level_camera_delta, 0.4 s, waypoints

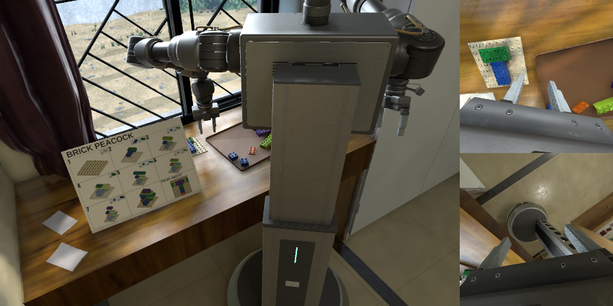R 538 707 990, -6 94 -35, 23 -33 -92, 110. L -141 840 1218, 0 100 0, 99 0 17, 47. Base. Camera 924, -3 63 78, 100 5 0

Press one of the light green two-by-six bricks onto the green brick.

R500500500 L652500494500551500500 B500500500
